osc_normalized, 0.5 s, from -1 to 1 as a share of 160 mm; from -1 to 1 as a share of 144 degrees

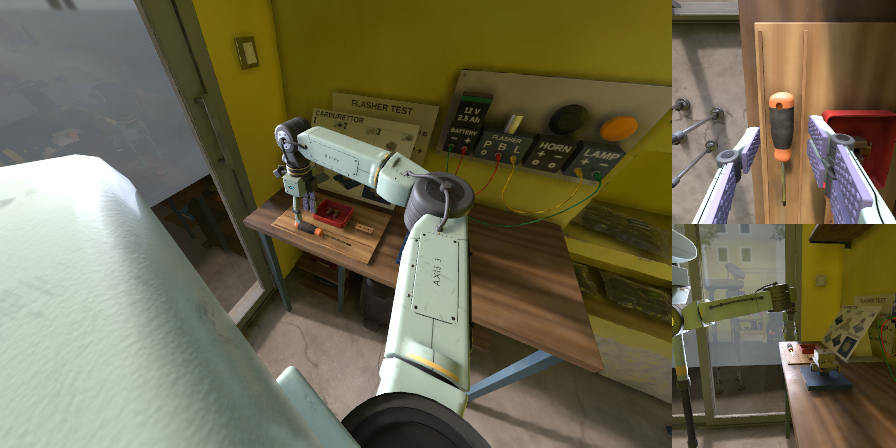R 538 497 887, 0 0 -100, 96 27 0, 50. Base. Camera 216 56 1351, 52 50 -69, 69 -73 0

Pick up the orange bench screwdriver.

[0.000, -0.049, -0.301, 0.000, 0.000, 0.013, 0.17, 0.000, 0.000, 0.000]
